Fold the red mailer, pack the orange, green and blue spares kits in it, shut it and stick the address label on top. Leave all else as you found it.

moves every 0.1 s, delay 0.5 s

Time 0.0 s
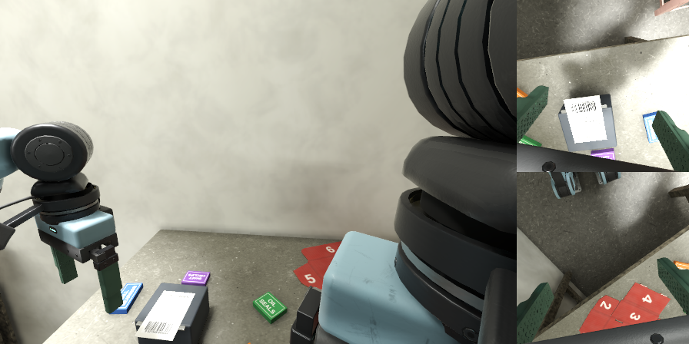C516 R519551268496600499415497553110e591525249 L437569323500600500411500546110e372521281 E528515

hold
R500497500e499501502 L500497500
R500491500e496502505 L500491500e500491499
R500484499501500500500e494498507 L500483500e500483498
R499477499e493492505 L500477499501500500500e500477496
R500473500e493487503 L500473499e501475496
R500477500500500499500e494487502 L499477500e501477497
R500481500e496486501 L500480500e500478497
R500482500e497486499 L500482500e500478498
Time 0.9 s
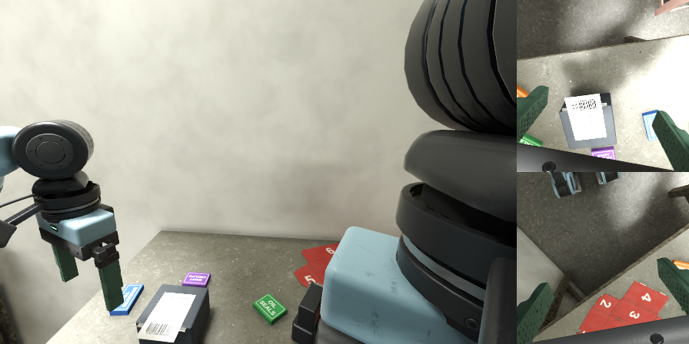C516 R520551269496600499415497553110e591528251 L437568324500600500411500546110e373520282 E528515

R500481500e498485498 L500481500e500477498
R500481500e498483497 L500481500e500476497
R500483500e499484496 L500483500e501476498
R500486500e500485495 L500486500e501477499
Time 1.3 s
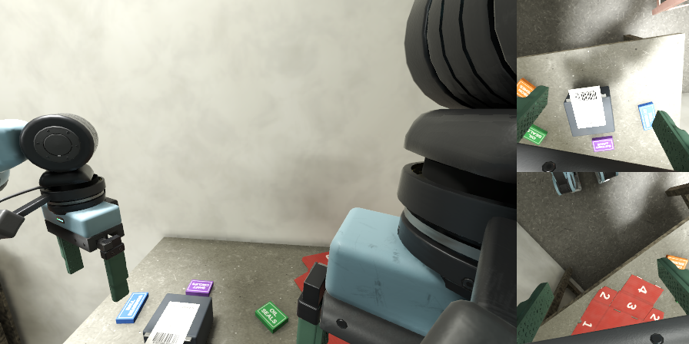C516 R521549271497600500415497553110e589531255 L438566326500600501411500546110e374519283 E528515

R501492501499500501500e502489495 L500492501499500500500e501480500
R501499502e501497498 L500500501
hold
hold
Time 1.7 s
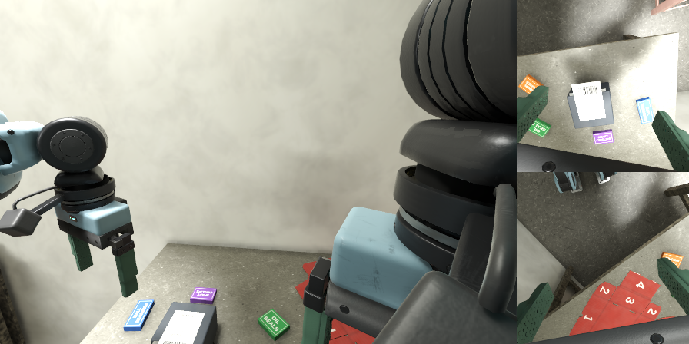C516 R523551274497600500415497553110e590534257 L440568329500600501411500546110e377518285 E528515

hold
hold
E496505
E480526
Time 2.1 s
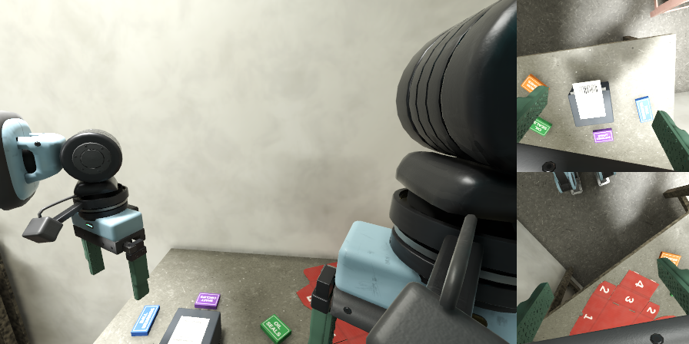C516 R524555277496600498415497553110e592537258 L441572332500600499411500546110e378519288 E528515

E456558
E433589
E419608
E418608
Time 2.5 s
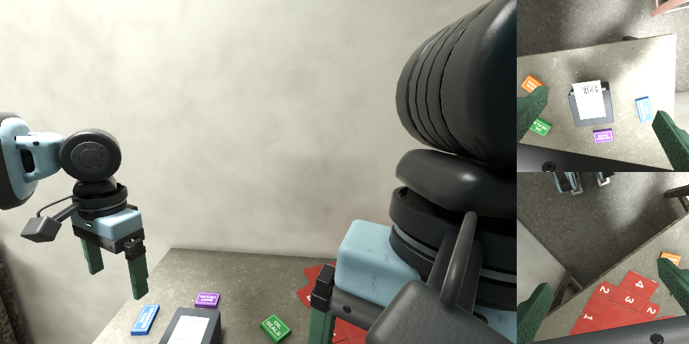C516 R524554277496600499415497552110e592537259 L441571332500600500411500546110e378519287 E528516

E432589
E458555
hold
hold
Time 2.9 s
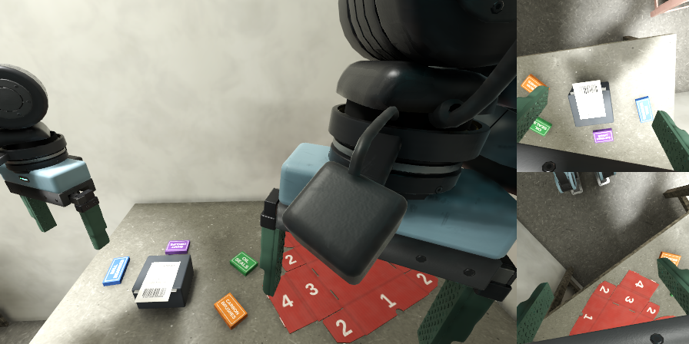C534 R511547282496600498405497530110e581529280 L418564315500600500403500523110e367511257 E514534

hold
hold
hold
hold
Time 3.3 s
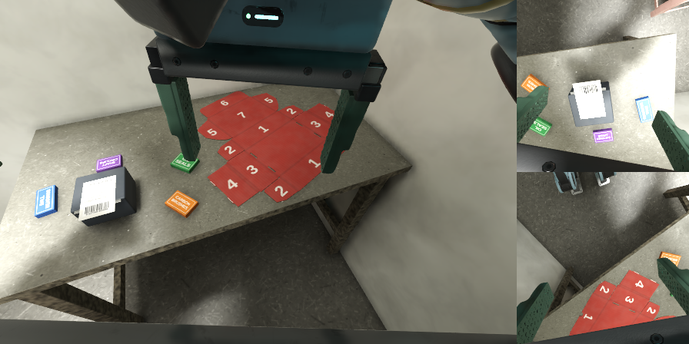C552 R498540286497600497400497508110e567523300 L400558296500600500400500500110e364505228 E500551

B501501500
B508505499
B520512497
B532520495
L497503506 B541525493
B545527493
B543526493
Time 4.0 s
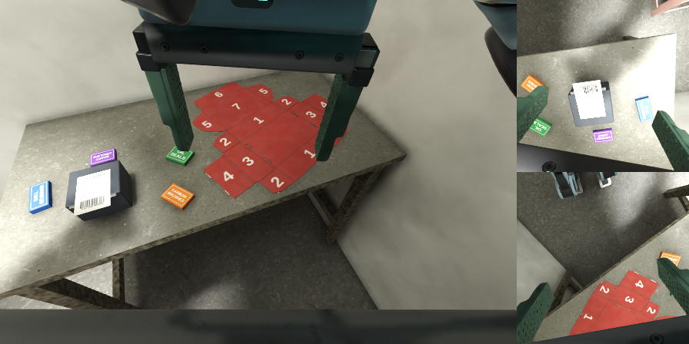C552 R498540286497600497400497507110e566522302 L399557296500600500400500499110e363505228 E500552

B535522494
B523515496
B510506499
hold
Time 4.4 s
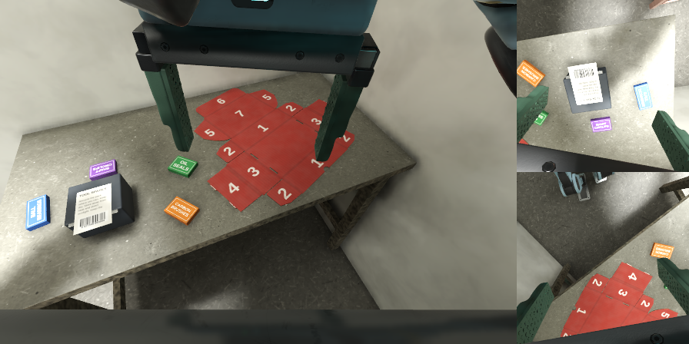C552 R498540286497600497400497507110e565522303 L399557296500600500400500499110e363505230 E500552

hold
hold
hold
hold
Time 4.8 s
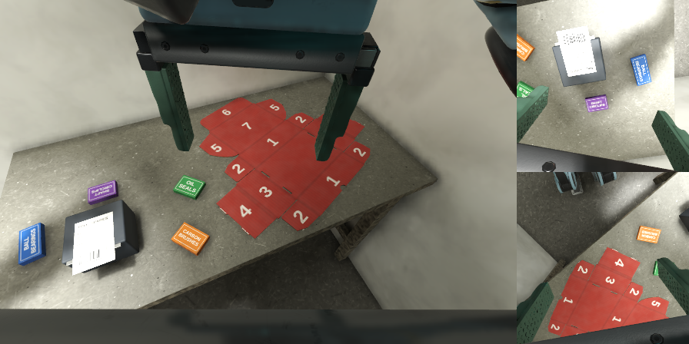C553 R498540286497600497400497507110e567522300 L399558296500600500400500499110e365504226 E500552

hold
hold
hold
hold
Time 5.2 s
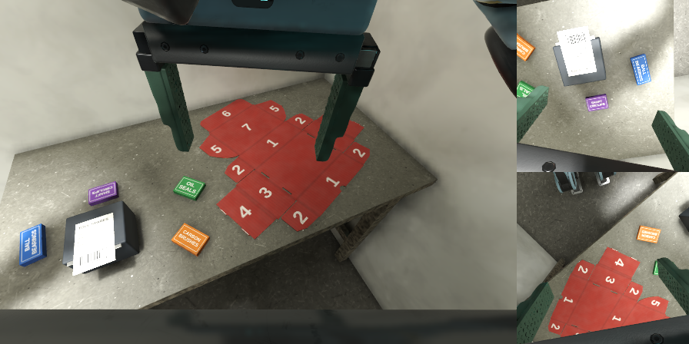C552 R498540286497600497400497507110e566523301 L399557296500600500400500499110e364505227 E500552

hold
hold
L499501499500498499500
L497504499500496498500
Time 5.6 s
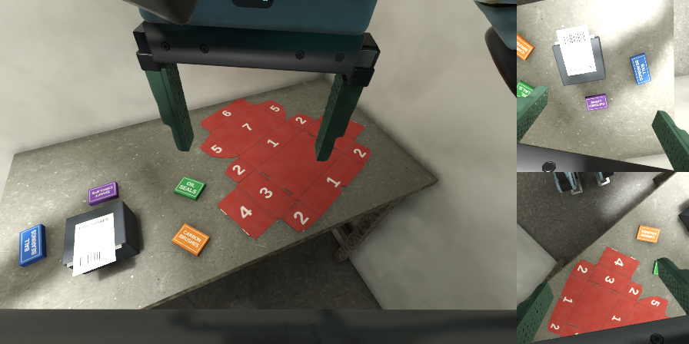C552 R498540286497600497400497507110e566522301 L399557296500600500400500499110e364505227 E500552

L495506499501494498500
L494507499501492497500
L494510498501490496500e494511492
L494512498501488495500
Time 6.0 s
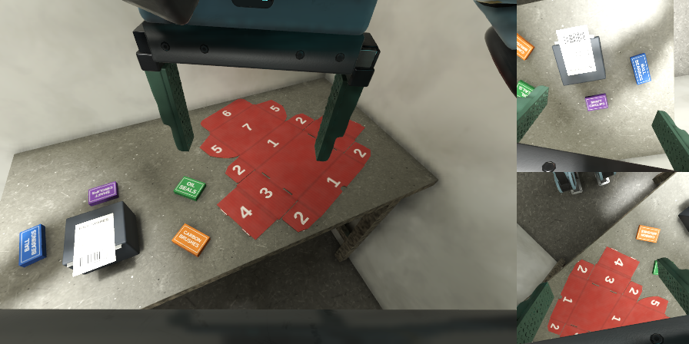C552 R498540286497600497400497507110e566522301 L399557296500600500400500499110e364505227 E500552

L495514498500487494500
L497517499500486493500
L499519500499486492500
L502521500499486491500e492527496
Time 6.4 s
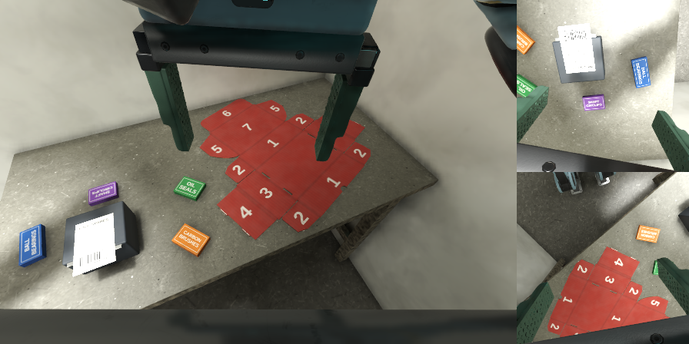C552 R498540286497600497400497507110e567522301 L397560295505600501401505488110e361510224 E500552

L506523501498485491500e492531498
L511525503498485491500e493532501
L515525505497486490500e495532506
L520524507496487490500e496532509
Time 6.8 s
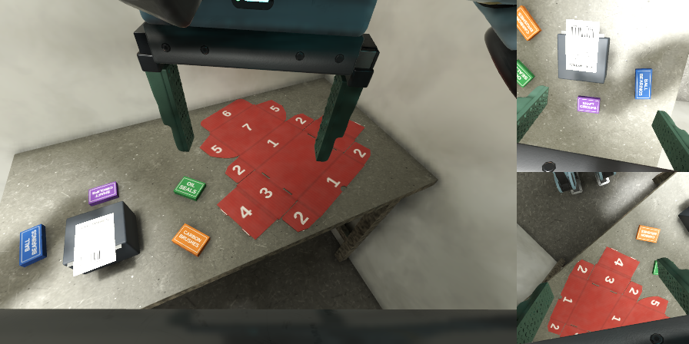C552 R498540286497600497400497507110e567523301 L395567295514599504406515468110e358519222 E500552

L525525508495488491500e498531515
L530522509495490492500e499531518
L534521508494491492500e501527521
L537519509494492493500e504525524
